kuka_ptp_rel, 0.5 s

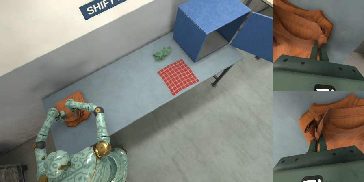R joints 98 21 -84 71 119 -111 84, 612 -118 109, 4 1 -100, -5 100 1, 8. L joints 92 8 -72 63 114 -122 97, 611 49 112, 4 -1 -100, -6 100 -1, 8. Torso joints 244. Base. Camera -129 -573 1547, 39 -10 -92, -49 -87 -11

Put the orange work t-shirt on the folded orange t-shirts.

R: PTP_REL {A1 -4.42, A2 2.77, A3 0.14, A4 6.38, A5 -11.22, A6 7.78, A7 -0.30}
R: GRIP(5.2)
L: PTP_REL {A1 -4.53, A2 2.31, A3 -0.73, A4 6.26, A5 -10.51, A6 7.02, A7 -0.61}
L: GRIP(5.7)
